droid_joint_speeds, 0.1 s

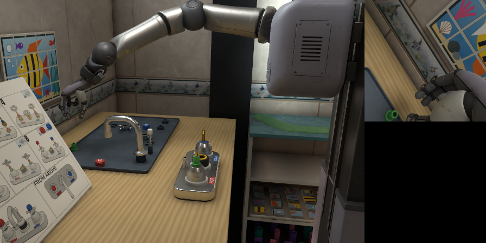R joints 102 14 51 62 92 34 -136, 669 -31 119, 0 0 -100, 98 20 0, 22, tips 13 22 104, 20 56 106, 5 57 105, -8 34 56. Torso joints 825. Base. Camera 183 861 396, 17 -94 -29, -98 -18 1

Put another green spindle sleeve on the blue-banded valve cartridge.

[-0.32, -0.22, -0.06, -0.46, -0.03, 0.00, 0.19, 0.72, 0.000, 0.000, 0.000, 0.000, 0.000, 0.000, 0.000, 0.000, 0.000, 0.000, 0.000, 0.000, 0.000, 0.000, 0.000, 0.00]
